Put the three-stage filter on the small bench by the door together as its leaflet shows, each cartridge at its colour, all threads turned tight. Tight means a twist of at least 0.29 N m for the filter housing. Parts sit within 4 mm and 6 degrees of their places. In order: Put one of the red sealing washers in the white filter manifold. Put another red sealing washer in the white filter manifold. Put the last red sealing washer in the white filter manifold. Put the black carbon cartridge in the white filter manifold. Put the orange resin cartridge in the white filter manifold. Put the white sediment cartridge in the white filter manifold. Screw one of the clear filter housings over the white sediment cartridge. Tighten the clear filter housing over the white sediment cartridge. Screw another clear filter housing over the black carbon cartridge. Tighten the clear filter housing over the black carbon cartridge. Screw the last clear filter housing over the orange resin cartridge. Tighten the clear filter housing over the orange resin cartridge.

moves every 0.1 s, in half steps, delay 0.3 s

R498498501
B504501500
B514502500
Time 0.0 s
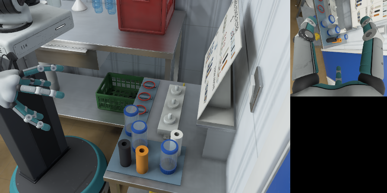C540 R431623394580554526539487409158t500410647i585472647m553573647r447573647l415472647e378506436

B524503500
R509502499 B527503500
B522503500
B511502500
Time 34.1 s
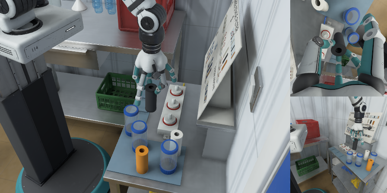C540 R509642435500600500427500569034t500471646i590471645m515520647r487518646l411471645e437512460

R560510578500478497500
R556514576502480499500
R547522567502482499500
R530540543502488499500
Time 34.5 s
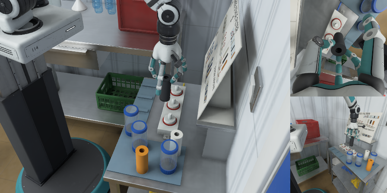C540 R523645452500600499417500556034t500471646i589471645m515520647r487518646l411471645e446517467

R513550518
R502542503
R497526500
R497510500
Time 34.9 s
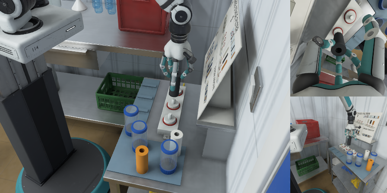C540 R531653463499600500412499548034t500471646i589472645m515520647r487518646l411471645e453525471

R496502501r501493497
hold
hold
hold
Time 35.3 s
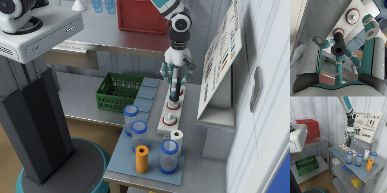C540 R531657463500600500412500548034t500471646i589472645m515520647r487518646l411471645e455527471

hold
R498496497
Rr500494498
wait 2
R496498501499498498500
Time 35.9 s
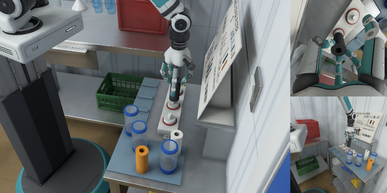C540 R531657463500600500413500548034t500471646i589472645m515519647r487518646l411471645e455527471

R494498502496498498500
R493498505496500498500
R493500505496500498500
R494504502496500498500
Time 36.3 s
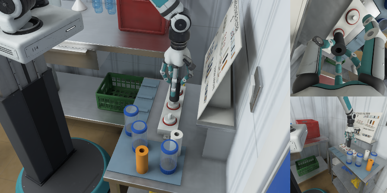C540 R531658463500600500412500548034t500471646i589472645m515519647r487518646l411471645e455527471

R496506501
R497506500
R497506500
R496508498
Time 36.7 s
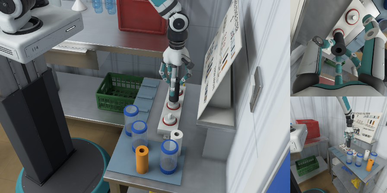C540 R530659464502600497412503548034t500471646i589472645m515519647r487518646l411471645e455526472

R496508498
R497506500
R497506500
R497506500
